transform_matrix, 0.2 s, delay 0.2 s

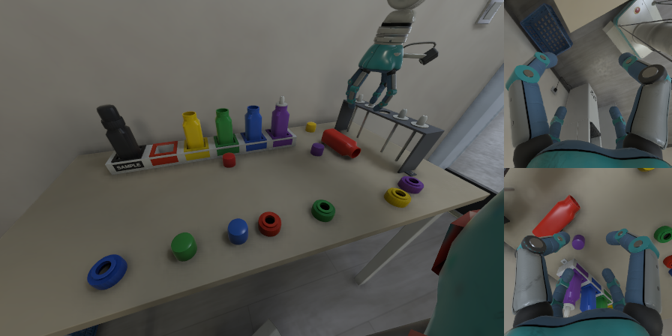R 348 -570 206, 3 -2 -100, 19 98 -1, 65, tips 0 -39 123, 39 0 123, 0 39 123, -39 0 123. L 349 327 326, -1 1 -100, 0 -100 -1, 100, tips 0 57 123, 57 0 123, 0 -57 123, -57 0 123. Base. Head -36 38. Camera 146 -51 345, 64 -46 -62, -59 -81 0
right matrix: -0.981 0.192 0.030 0.348 0.192 0.981 -0.017 -0.570 -0.033 -0.011 -0.999 0.206; gripper: 0.065; thumb: 0.000 -0.039 0.123; index: 0.039 0.000 0.123; middle: 0.000 0.039 0.123; ring: -0.039 0.000 0.123
left matrix: 1.000 0.001 -0.008 0.349 0.001 -1.000 0.007 0.327 -0.008 -0.007 -1.000 0.326; gripper: 0.100; thumb: 0.000 0.057 0.123; index: 0.057 0.000 0.123; middle: 0.000 -0.057 0.123; ring: -0.057 0.000 0.123
base: 0.000 0.000 0.000
head: -0.627 0.664

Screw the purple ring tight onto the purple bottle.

right matrix: -0.972 0.232 0.021 0.262 0.232 0.973 -0.013 -0.598 -0.024 -0.007 -1.000 0.198
head: -0.626 0.661
